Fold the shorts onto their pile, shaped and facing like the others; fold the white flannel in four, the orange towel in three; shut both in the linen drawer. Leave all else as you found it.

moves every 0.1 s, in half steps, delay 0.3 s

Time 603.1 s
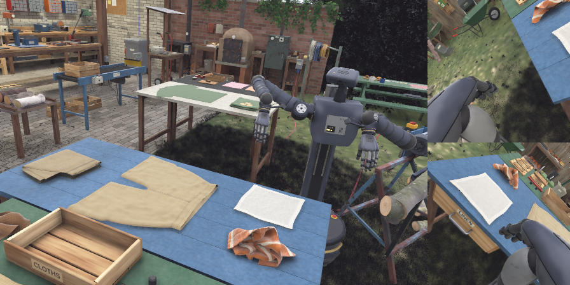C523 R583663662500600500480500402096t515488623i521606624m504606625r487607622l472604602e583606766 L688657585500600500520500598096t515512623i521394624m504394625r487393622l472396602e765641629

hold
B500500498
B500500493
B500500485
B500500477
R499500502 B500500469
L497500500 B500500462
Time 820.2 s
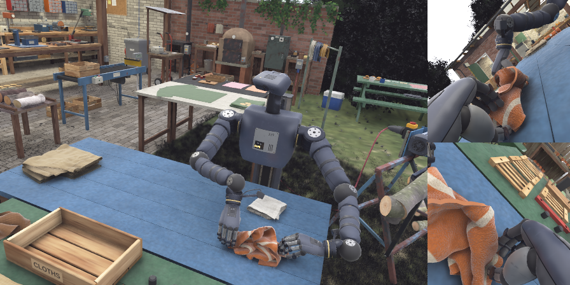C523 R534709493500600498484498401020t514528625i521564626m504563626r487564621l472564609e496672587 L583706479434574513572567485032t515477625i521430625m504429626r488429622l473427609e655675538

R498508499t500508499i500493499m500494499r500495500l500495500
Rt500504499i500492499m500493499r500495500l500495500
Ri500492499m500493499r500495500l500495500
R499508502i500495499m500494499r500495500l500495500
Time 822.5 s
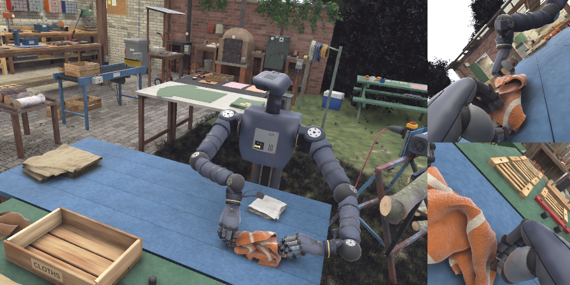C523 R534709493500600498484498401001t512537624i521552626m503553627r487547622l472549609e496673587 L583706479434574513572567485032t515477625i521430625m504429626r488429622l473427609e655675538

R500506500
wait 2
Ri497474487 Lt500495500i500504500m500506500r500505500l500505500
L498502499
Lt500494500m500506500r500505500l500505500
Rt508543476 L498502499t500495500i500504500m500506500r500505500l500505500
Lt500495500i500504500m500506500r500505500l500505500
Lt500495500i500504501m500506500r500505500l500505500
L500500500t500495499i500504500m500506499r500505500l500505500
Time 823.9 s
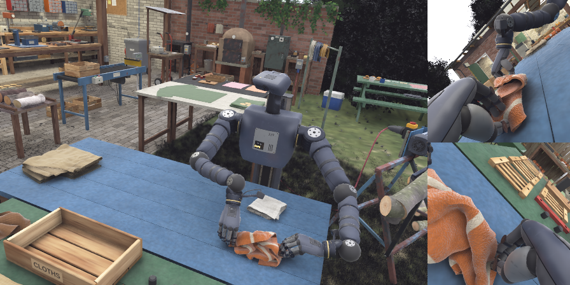C523 R534709493500600498484498401001t513537624i522552626m503553627r487547622l472549609e496673587 L582706479434574513572567485012t515466625i521438626m504442626r488440622l472438609e655675538

Lt500494499i500507499m500506499r500505500l500506500
Lt500493500i500508499m500506499r500505500l500506500
Lt500494499i500508498r500506500l501505500
Li500505498m501504498
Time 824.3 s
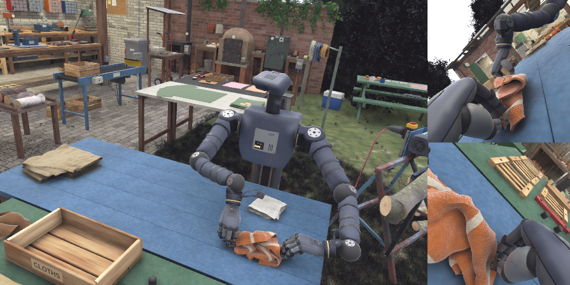C523 R534709493500600498484498401001t513537624i522552626m503553627r487547622l472549609e496673587 L582706479434574513572567485003t515463625i521444626m504447626r488446622l472444609e655675538

Lt502477491i499513495m501508496
Lt504462482i497520491m502512494
Lt506453472i496526487m502515491
hold
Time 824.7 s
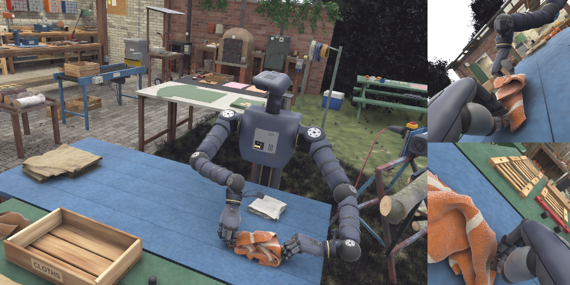C523 R534709493500600498484498401001t513537624i522552626m503553627r487547622l472549609e496673587 L582706479434574513572567485000t515464626i522447626m503450627r488452622l473450610e655675538

L498502499i495526487
Lt505455473
L498502499
L500502500m502511494
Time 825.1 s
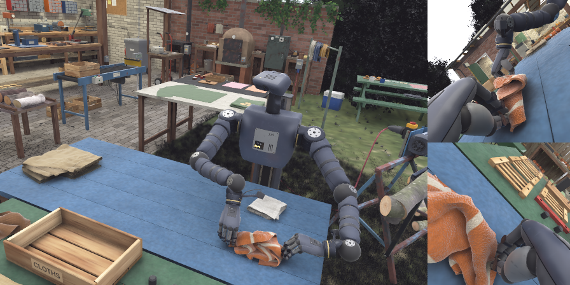C523 R534709493500600498484498401001t513537624i522552626m503553627r487547622l472549609e496673587 L582706479434574513572567485000t516461625i523447626m504452626r488453622l473451609e655675538

L498504499i497528486
L498504499
hold
L499502502
hold
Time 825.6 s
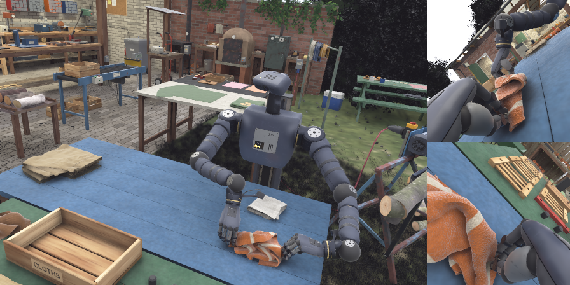C523 R534709493500600498484498401001t513537624i522552626m503553627r487547622l472549609e496673587 L582707479434574513572567485000t516460625i522446627m504454625r488453622l473451609e655675538

L498502499
hold
L498502499
hold
